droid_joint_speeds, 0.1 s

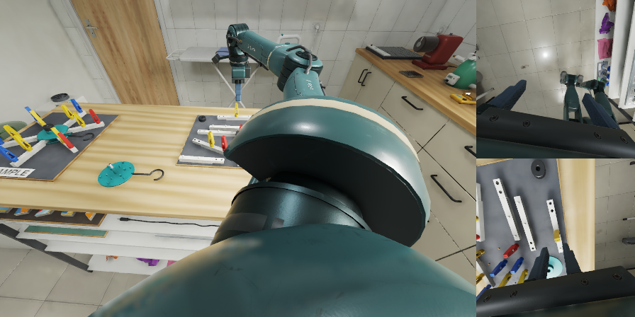R joints 84 80 -74 48 -98 96 -58, 365 -710 125, 1 -1 -100, 42 -91 1, 27. L joints 125 86 -110 136 -77 99 -129, 292 320 165, 0 0 -100, 0 -100 0, 110. Torso joints 409. Base. Head -65 45. Camera 65 -74 460, 30 -64 -70, -90 -43 0

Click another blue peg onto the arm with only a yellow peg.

[-0.29, 0.89, -0.05, 1.21, 0.41, -0.14, 0.36, 0.75, 0.00, 0.01, 0.00, -0.01, -0.01, 0.00, -0.01, 0.00, 0.000, 0.000, 0.000, 0.00, 0.00, 0.00]
